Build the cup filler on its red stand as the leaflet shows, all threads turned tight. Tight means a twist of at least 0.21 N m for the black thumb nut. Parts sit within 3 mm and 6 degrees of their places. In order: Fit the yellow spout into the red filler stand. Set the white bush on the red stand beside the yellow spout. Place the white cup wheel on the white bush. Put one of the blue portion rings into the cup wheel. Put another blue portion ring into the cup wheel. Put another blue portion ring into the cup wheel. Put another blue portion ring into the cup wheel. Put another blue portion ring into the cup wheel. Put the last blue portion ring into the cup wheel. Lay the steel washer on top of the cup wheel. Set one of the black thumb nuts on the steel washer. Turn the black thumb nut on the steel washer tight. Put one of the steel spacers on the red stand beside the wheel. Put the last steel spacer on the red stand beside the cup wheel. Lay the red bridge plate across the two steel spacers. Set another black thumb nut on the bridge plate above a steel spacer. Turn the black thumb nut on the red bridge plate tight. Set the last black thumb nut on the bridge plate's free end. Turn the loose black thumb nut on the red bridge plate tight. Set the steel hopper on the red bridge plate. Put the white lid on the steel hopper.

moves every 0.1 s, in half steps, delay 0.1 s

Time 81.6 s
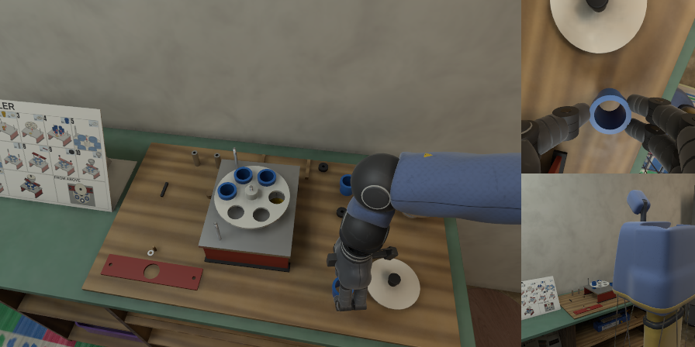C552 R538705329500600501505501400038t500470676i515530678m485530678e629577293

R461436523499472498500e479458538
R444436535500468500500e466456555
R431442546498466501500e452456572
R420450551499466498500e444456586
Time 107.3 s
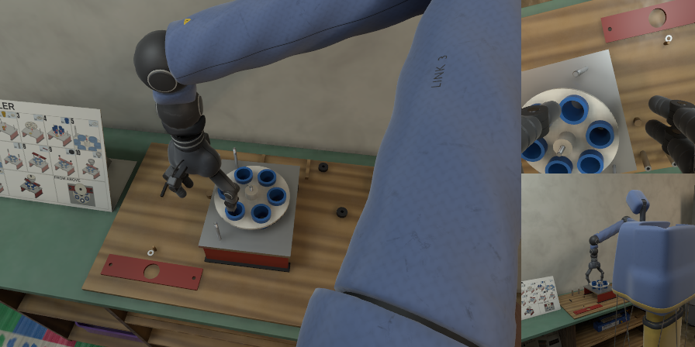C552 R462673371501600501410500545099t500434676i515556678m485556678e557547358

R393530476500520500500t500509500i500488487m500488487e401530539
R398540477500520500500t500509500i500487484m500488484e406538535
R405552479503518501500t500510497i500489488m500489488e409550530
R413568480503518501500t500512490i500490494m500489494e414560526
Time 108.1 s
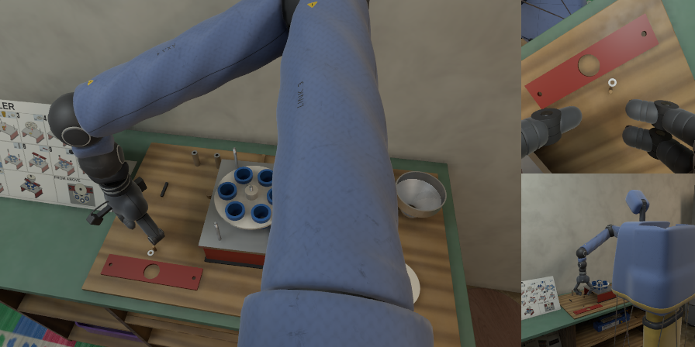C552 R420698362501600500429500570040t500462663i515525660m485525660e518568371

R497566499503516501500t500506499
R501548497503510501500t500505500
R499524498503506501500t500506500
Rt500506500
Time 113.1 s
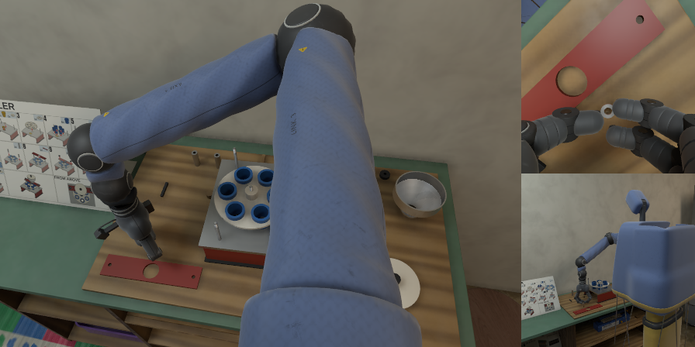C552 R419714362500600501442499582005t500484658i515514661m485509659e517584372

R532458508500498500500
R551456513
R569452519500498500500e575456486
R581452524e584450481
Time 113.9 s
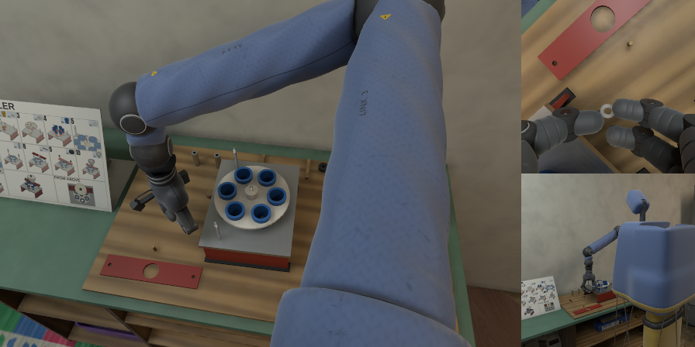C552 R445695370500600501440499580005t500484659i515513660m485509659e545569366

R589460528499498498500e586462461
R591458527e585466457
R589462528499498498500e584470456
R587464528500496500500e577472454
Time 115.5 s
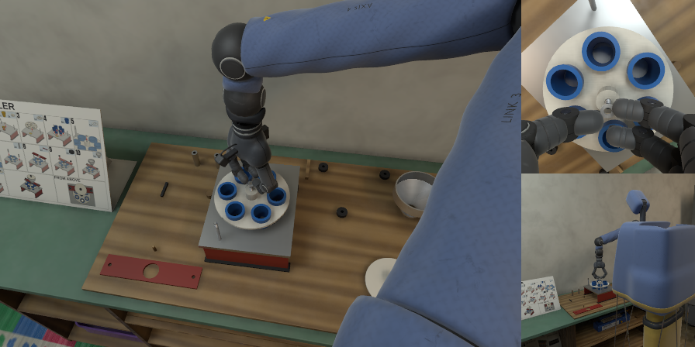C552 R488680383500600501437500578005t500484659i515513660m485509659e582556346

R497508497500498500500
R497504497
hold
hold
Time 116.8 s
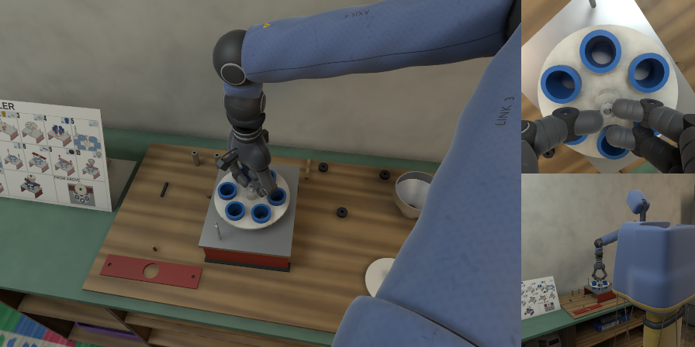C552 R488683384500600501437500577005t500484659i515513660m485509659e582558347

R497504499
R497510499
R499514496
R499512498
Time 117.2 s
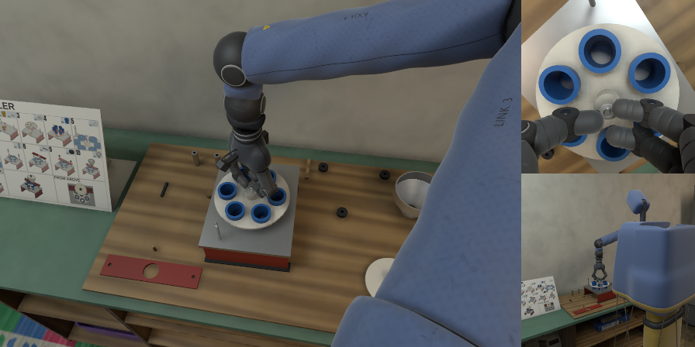C552 R488684384500600501437500577005t500484659i515513660m485509659e581559347

R497508499
hold
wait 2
R499498496t500502499i500498499
Rt500501500i500499500
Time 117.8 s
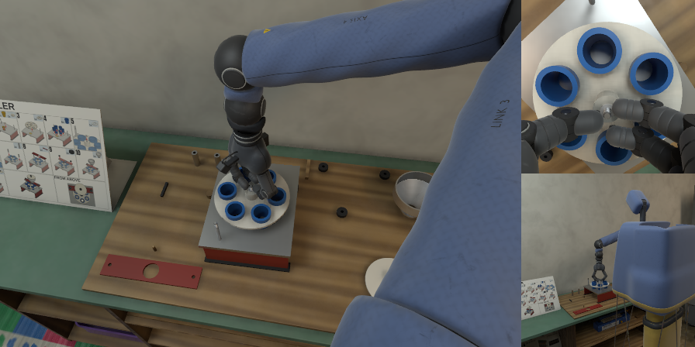C552 R488685384500600501437500577005t500484659i515513660m485509659e581560347

R497496499t500498500i500502500m500502500
R497494499t500497500i500503500m500503500
R499484498t500495500i500505500m500505500
R504474499t500495500i500506500m500510501
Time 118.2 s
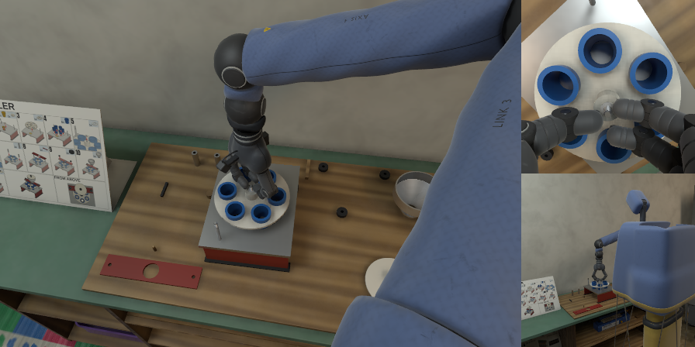C552 R488685384500600501437500577006t500483659i515514661m485510659e582559347

R523470499500494500500e523476480
R546476500500488500500e536480469
R570498500500484500500e553492457
R587518501500478500500e558508453
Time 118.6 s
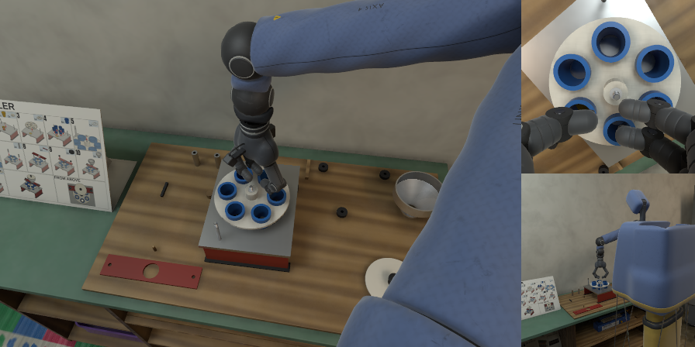C552 R494679384500600501433499574019t500478659i515520661m485519660e586555343

R591532502500476500500e562516450
R587540501500476500500e555520455
R586546499499476498500e548522459
R585544502501476497500e547522457
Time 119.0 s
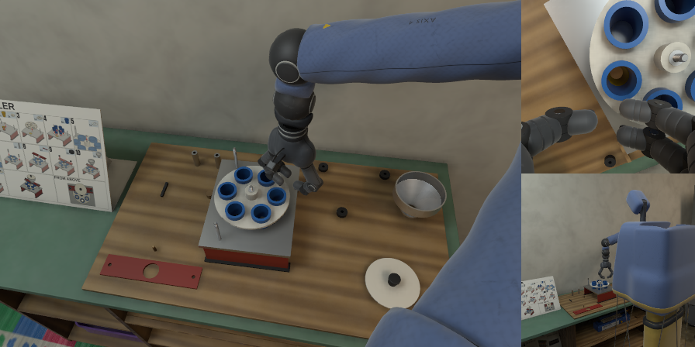C552 R513685384500600500421499562020t500478659i515520661m485520660e599558332

R587550501502476499500e545522456
R586552499502474499500
R580554501502474499500
R571558500500476500500
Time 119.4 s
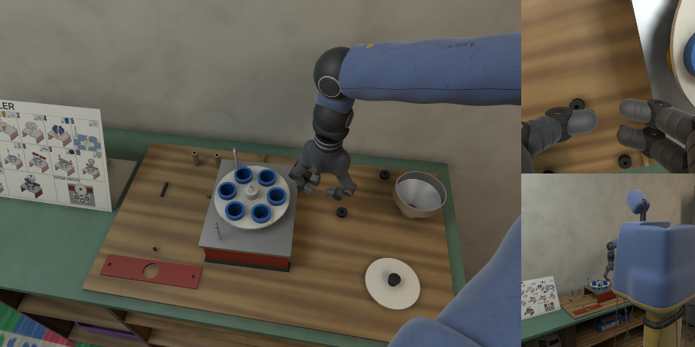C552 R533696385500600501411500546020t500478659i515520661m485520660e609563323

R559560502499476498500e525548475
R542556501501476497500e519552481
R525546498502480499500e513532487
R510534499502486499500e505516496
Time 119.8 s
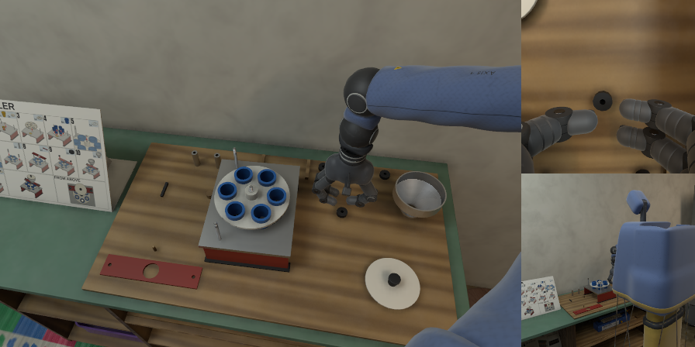C552 R546708386500600500404500528020t500478659i515520661m485520660e614572318

R501520497
hold
hold
hold
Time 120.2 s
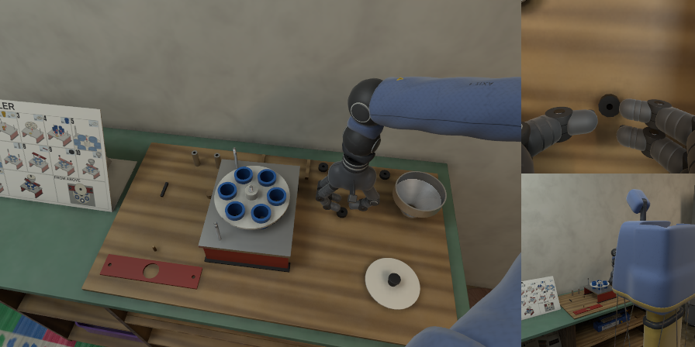C552 R548713386501600500403500522020t500478659i515520661m485520660e614575318

hold
Rt500498500i500503500m500503500
Rt500493500i500508500m500508500
hold
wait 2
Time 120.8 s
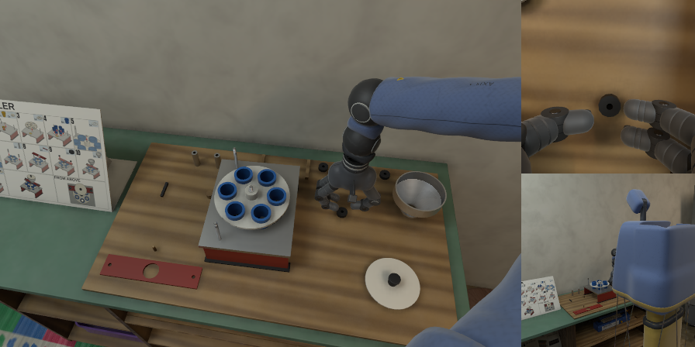C552 R548713386501600501403500523031t500473659i515526661m485526660e614575318

hold
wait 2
R497502499
R497514499
R499528498
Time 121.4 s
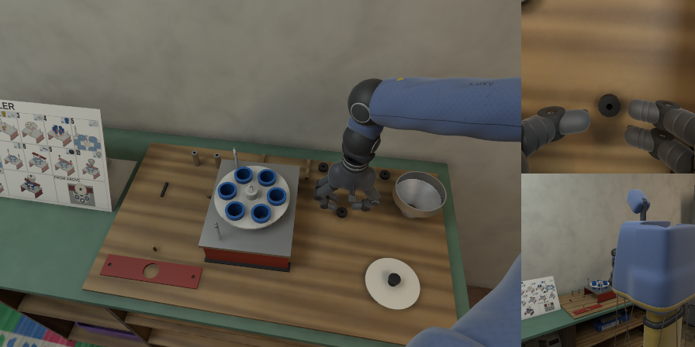C552 R548714386501600501403500523035t500470659i515528661m485528660e614575318

R499536498
R497536499
R497532497
R497524497
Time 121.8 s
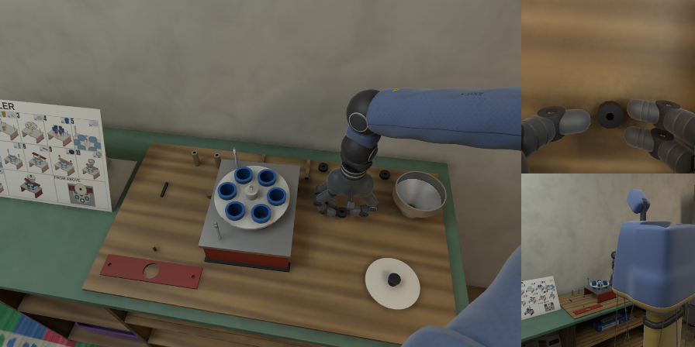C552 R548721385501600500403501522035t500470659i515528661m485528660e613579319

hold
R499504498
hold
hold
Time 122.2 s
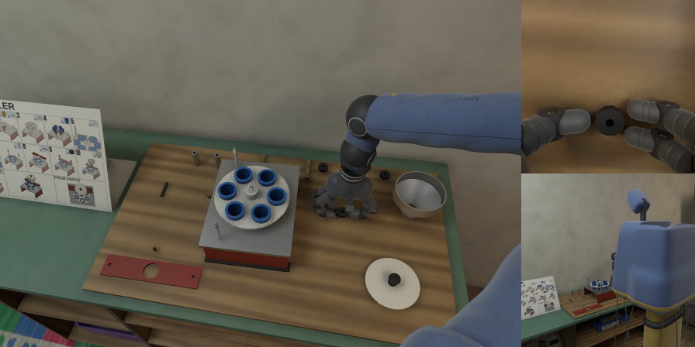C552 R548724385501600501403500523035t500470659i515528661m485528660e613580320

Rt500506500i500495500m500495500
hold
Rt500506500i500494500m500495500
Ri500494500m500495500
Ri500495500m500495500
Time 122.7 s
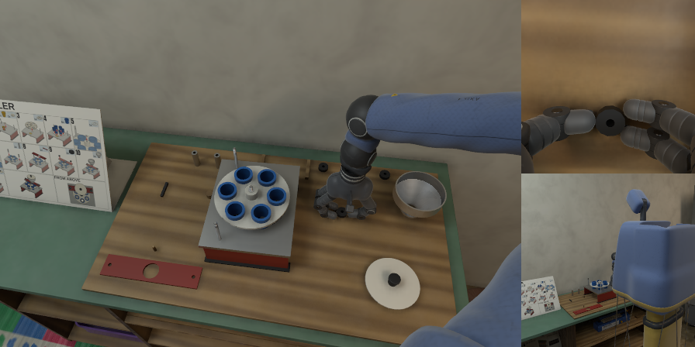C552 R548724385501600501403500523025t500476659i515524661m485524660e613581320

Rt500502499
Rt500503497i500496498m500496498
Rt500508494i500493495m500493495
Rt500511493i500490494m500490494
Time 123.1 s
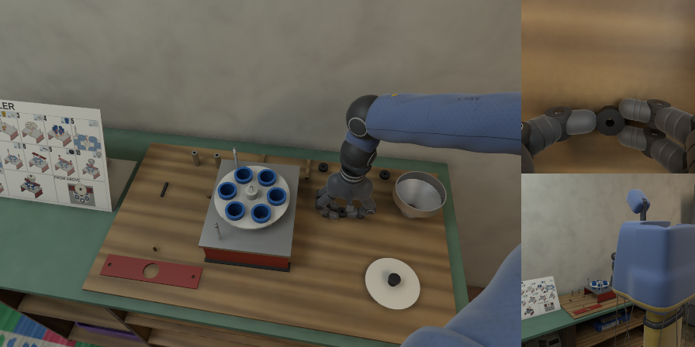C552 R548724385501600501403500523021t500477659i515520661m485521661e613580320

Rt500509495i500492496m500492496
R497498499t500509496i500491497m500491497
R497496499t500509497
R497492499t500508497m500492497
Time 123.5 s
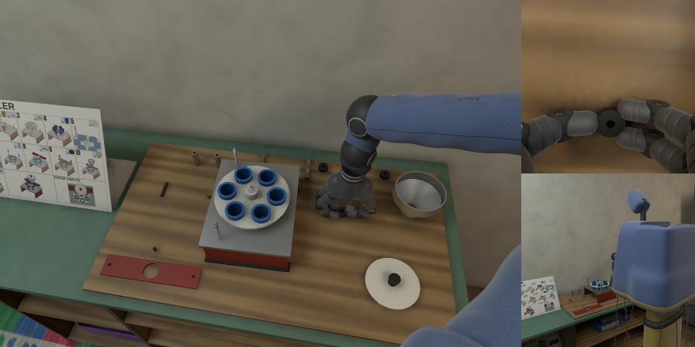C552 R548724385501600501403500523017t500479656i515519659m485519659e613580320

R497486499t500507497i500493497m500493497
R497482499t500506498m500494498e503486497
R499478498t500505498i500495498m500495498e501484497
R497472497500496500500m500496498e504482494
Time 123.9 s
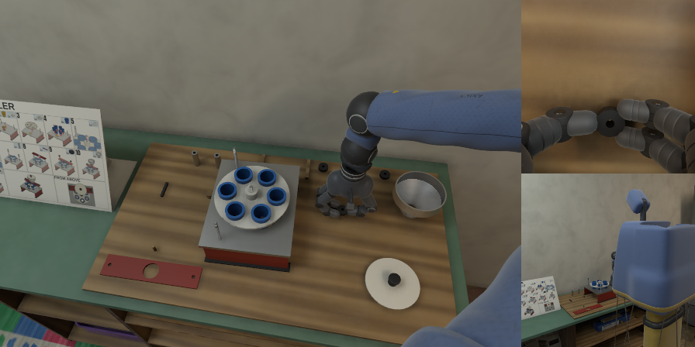C552 R548721386500600501403500523017t500479657i515518660m485518659e613579319

R495460497500486500500t500504498i500496498
R491448499500472500500
R477430499500454500500t500504499m500497499
R459418497499440498500e492448507
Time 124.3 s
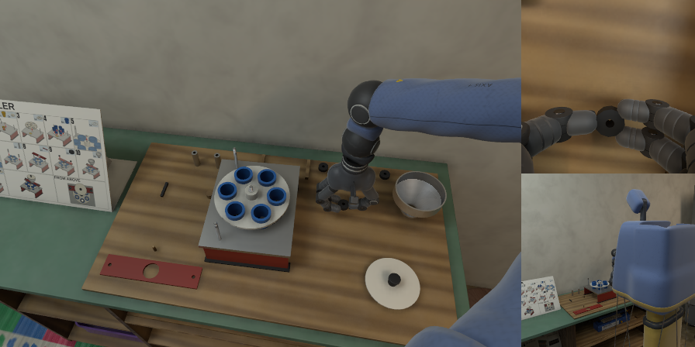C552 R547712386500600501401500512018t500478658i515518660m485519659e614574318

R437416495499434498500e476444523
R420422495497434499500i500497499e468446531
R408436494498434501500e457456542
R401446494500434500500e452458545
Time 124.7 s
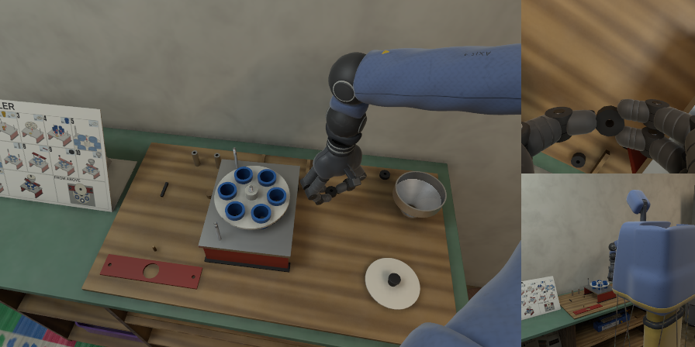C552 R538697385501600501404501471019t500478658i515518660m485519660e610563322

R397456494500434500500t500504498e442464553
R393460493498434501500e438464554
R391464496498434501500e430468557
R393468493500434500500e431468552
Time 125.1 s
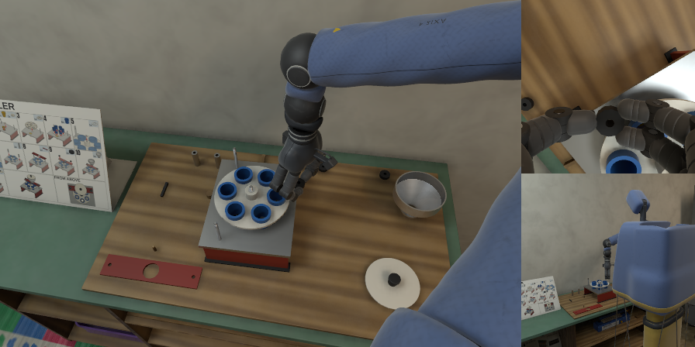C552 R513685384500600501434501425019t500478658i515519660m485519660e597554333

R405474493500436500500e435472545
R416480494500438500500e441476538
R437492495500448500500e455488530
R457500497500464500500e471496520
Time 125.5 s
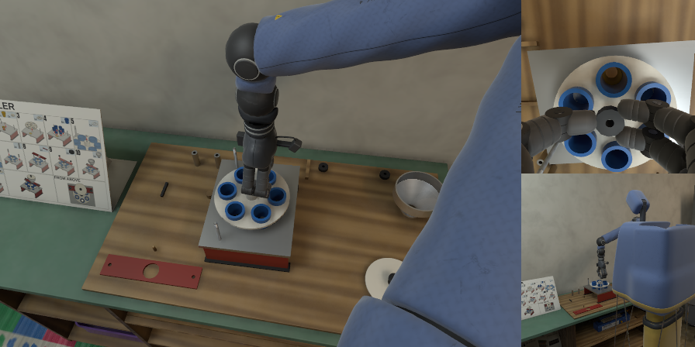C552 R492679383501600501478501403019t500478658i515519660m485519660e582547344

R478504497499482503500e488502508
hold
hold
hold
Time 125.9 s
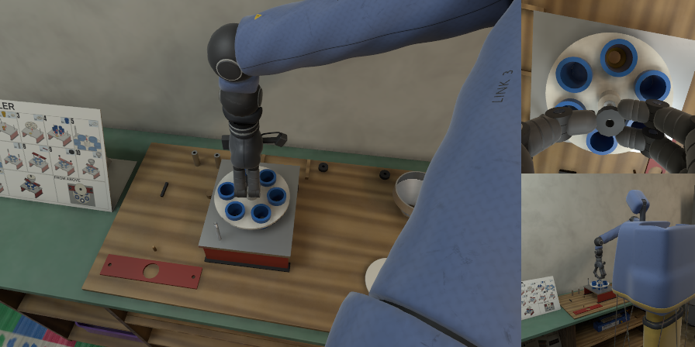C552 R487679383500600501495501400019t500478658i515519660m485519660e578547347

R497504499
R497508499
R499508496
R499508496502498499500
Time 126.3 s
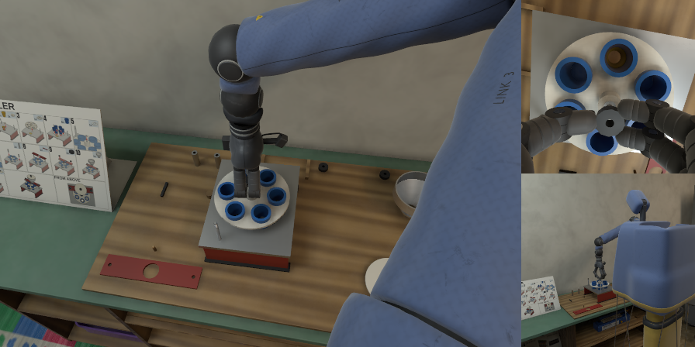C552 R487679383500600501495501400019t500478658i515519660m485519660e578547347

R499510496
R497510499
R497512499
R497512497
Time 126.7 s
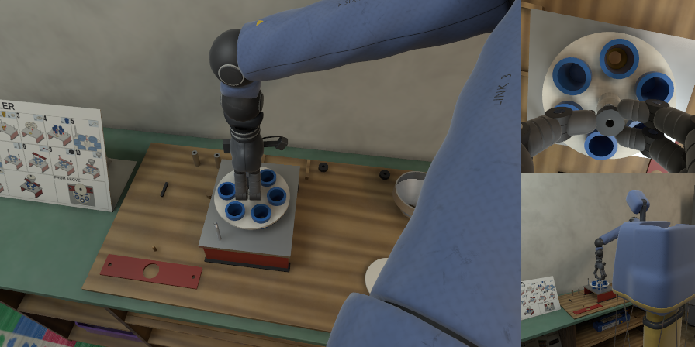C552 R487681383500600501496501400019t500478658i515519660m485519660e578548347

R497512497
R497510499
R499508498
hold
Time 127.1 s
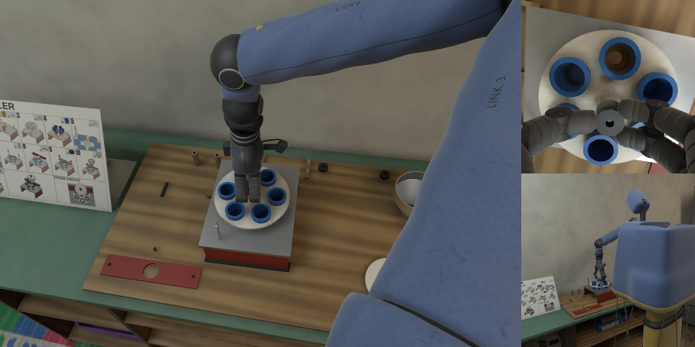C552 R487684383500600501496501400019t500478658i515519660m485519660e577550348

hold
R499500498500540500500
R499500498499580498500e504514501
R499500498499594498500
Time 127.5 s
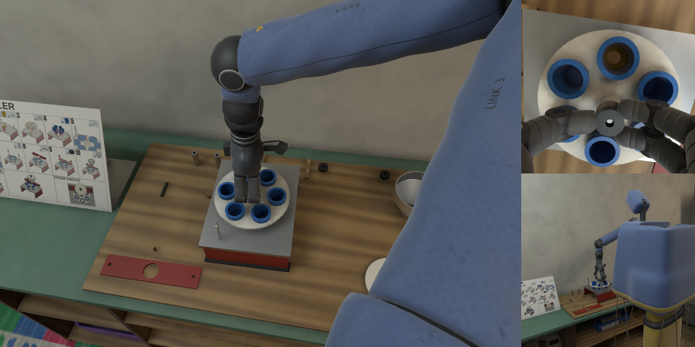C552 R487684383500600501484501401019t500478658i515518660m485519660e578551348

R497500497499594498500e506516500
R497500497500594500500
R497500497502594499500e508516498
R497500497499594498500
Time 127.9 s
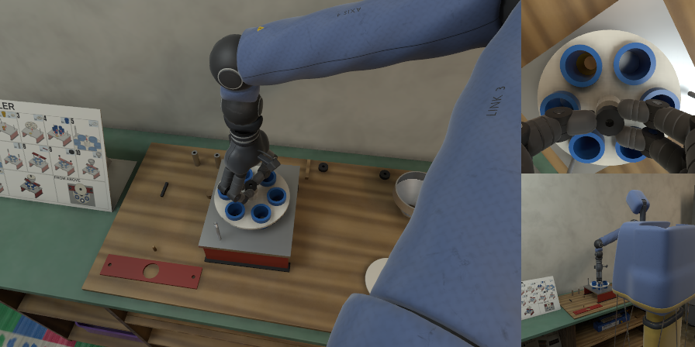C552 R487684383501600500423501436019t500478658i515518660m485519660e579555348

R497500497499596498500
R497500497499596498500e508518499
R497500497499594498500
R497500497500594500500e504518499
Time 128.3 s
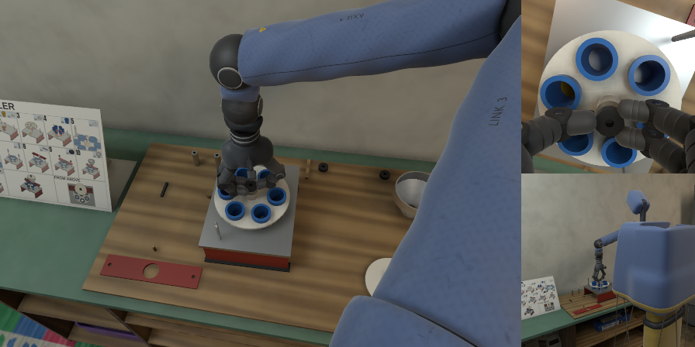C552 R487684382501600500400501501019t500477658i515518660m485519660e580559348

R497500497502594499500t500503498
R495500497501594497500
R495500497499594498500e508514498
R495500497500594500500t500505499i500496499m500497499
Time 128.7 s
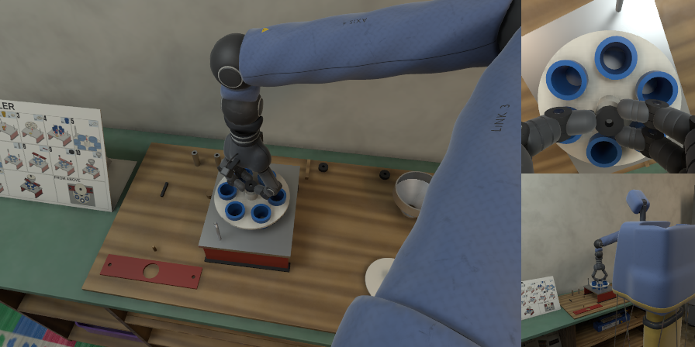C552 R487684382501600499425501566019t500477658i515518660m485518660e582563347

R495500497500596500500
R495500497499596498500e508514498
R495500497499576498500
R495500497499538498500t500504499i500498499
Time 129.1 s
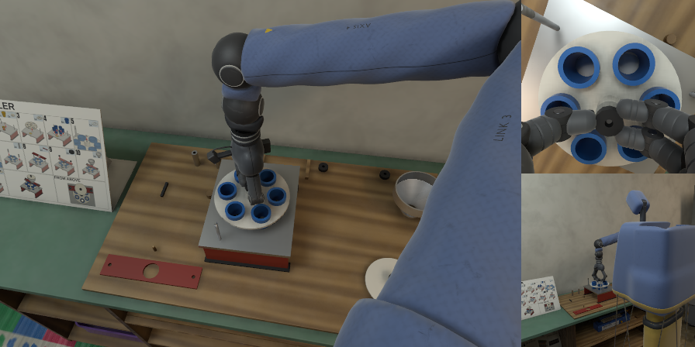C552 R487684382500600499487501599018t500477659i515517660m485518660e583567347

Rt500503499
Rm500498499
Rt500502499
Rt500501499i500499499m500499499
Rt500501500i500499500m500499500e500488500
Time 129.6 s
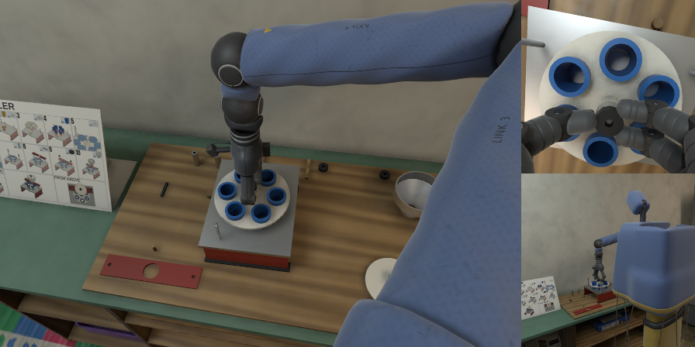C552 R487684382500600498504502600019t500477659i515518660m485519660e583568347

R497502497502494499500t500499500i500501500m500501500e497474499
R497500497502488499500t500497500i500503500m500503500e496470499
R497500497500470500500t500496500i500504500m500504500e496474499
R499500498500436500500t500496500i500507500m500505500
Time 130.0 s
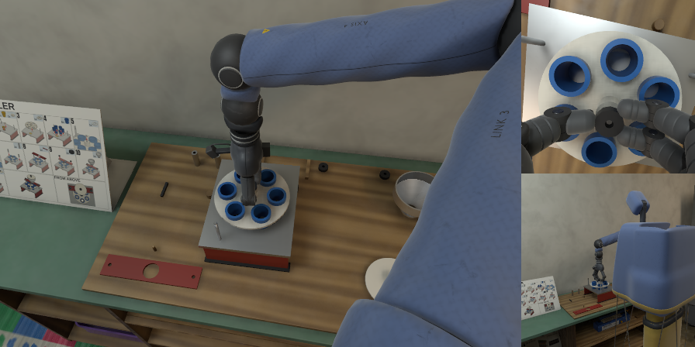C552 R487684382500600499500501600021t500476659i515519660m485520660e582563347

R499502498500412500500t500499500m500505500e492484502
R499500498500404500500i500503500m500503500
R499500498500406500500t500501499m500501500e494478500
R499502498500404500500
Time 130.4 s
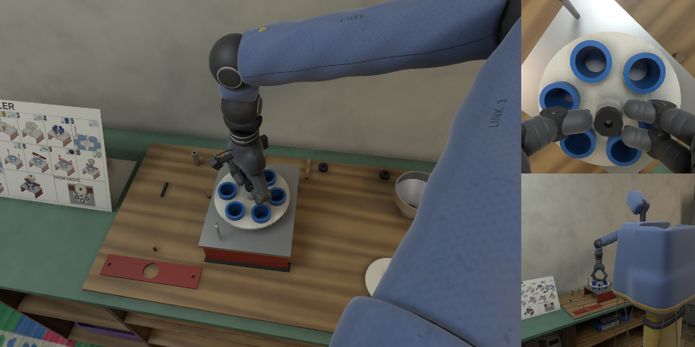C552 R487684382501600499445501584030t500473659i515525661m485526660e580559348

R500500500500404500500e496478499
R500500500500406500500
R499500503501404502500e496482499
R498500501500404500500
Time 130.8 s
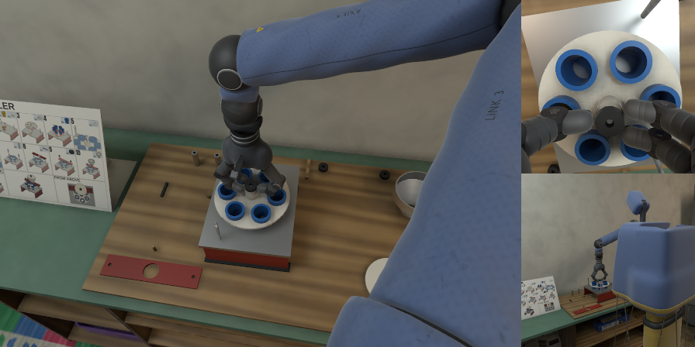C552 R487684382501600500404501527030t500473659i515525661m485526660e579555348

R498500501500408500500e502500499
R497502499500410500500
R499502498500410500500e499488498
R497498499500408500500
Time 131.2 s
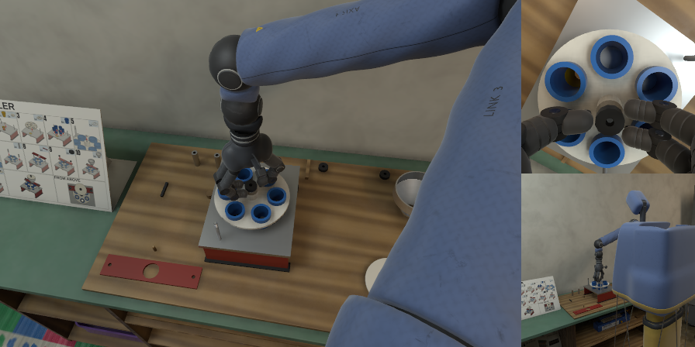C552 R487684383501600500409501458029t500473659i515525661m485526660e578554348

R496498499501404502500e493480498
R496500499501404502500
R496502499500404500500e492482501
R496500499500404500500
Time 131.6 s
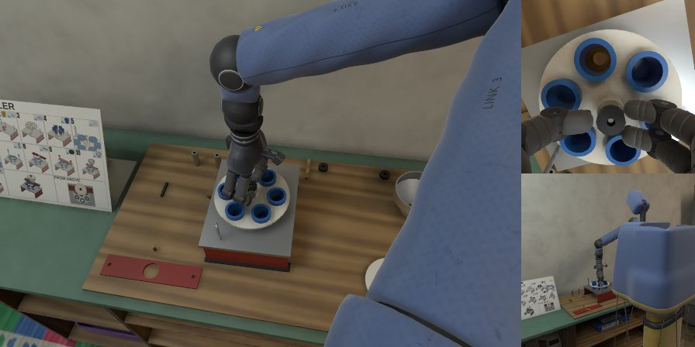C552 R487684383500600501459501409029t500473659i515525661m485526660e577549348

R496498499500404500500e491476499
R497500497501406502500
R497500497501404502500e491480499
R497500497500404500500
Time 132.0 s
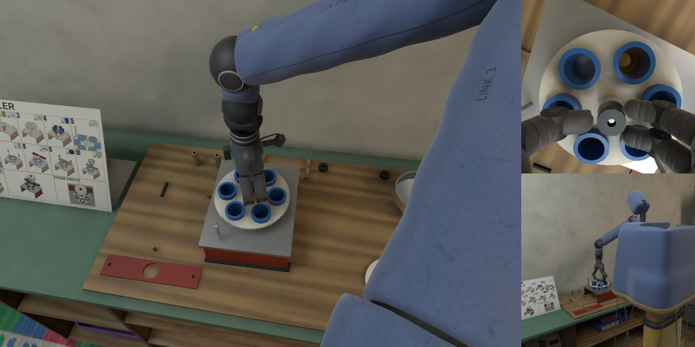C552 R486684383500600501528501404029t500473659i515525661m485526660e574545348

R495500497500404500500e487476500
R496502495501404502500
R497500497501404502500e489476497
R499500496500406500500
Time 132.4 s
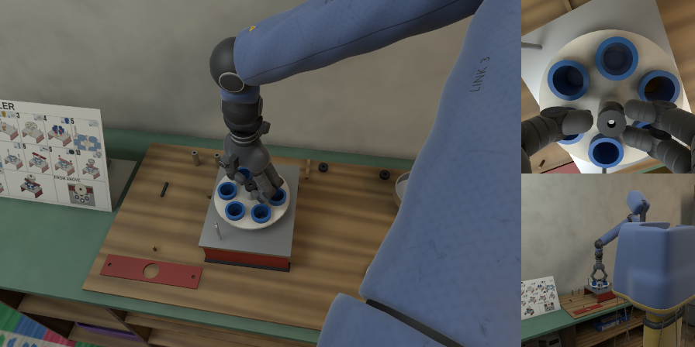C552 R486684383499600501580501440029t500473659i515525661m485526660e572540348

R498500494500406500500
R499500496501404502500e487476498
R499500496501404502500
R499500496500404500500
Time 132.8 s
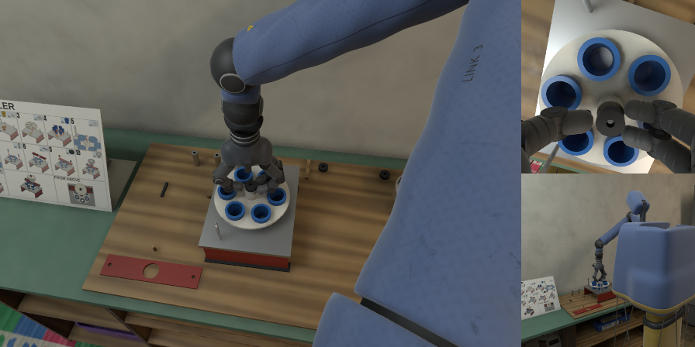C552 R486684382499600500599501516029t500473659i515525661m485526660e568534348

R499500496500404500500e479476501
R499500496500404500500
R499500496500410500500
R499500498500446500500
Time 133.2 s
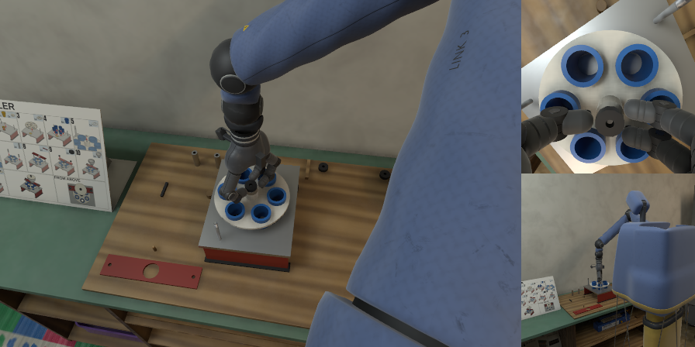C552 R486684382500600499563501578029t500473659i515525661m485526660e563529348

R499500498500480500500
hold
hold
R497500497500502500500t500504500i500495500m500496500
